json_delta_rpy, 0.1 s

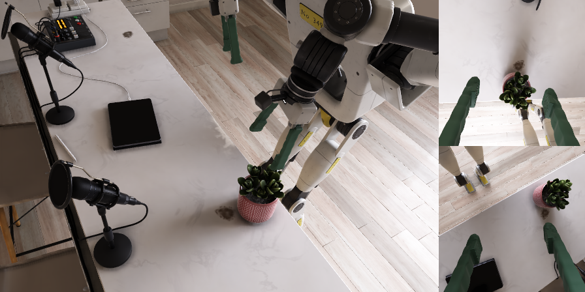R 433 -23 411, -8 28 -96, 33 91 24, 101. L 539 320 388, 19 -13 -97, -15 -98 10, 102. Camera 960 752 979, -39 -58 -72, -87 49 7

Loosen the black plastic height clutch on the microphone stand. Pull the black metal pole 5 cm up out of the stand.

{"right": {"position": {"x": 12.7, "y": 4.2, "z": -3.4}, "rotation": {"roll": 2.4, "pitch": 1.1, "yaw": -3.0}, "grip": 0.73}, "left": {"position": {"x": 9.9, "y": 0.0, "z": -4.5}, "rotation": {"roll": -1.3, "pitch": -2.2, "yaw": -1.4}, "grip": 0.75}}
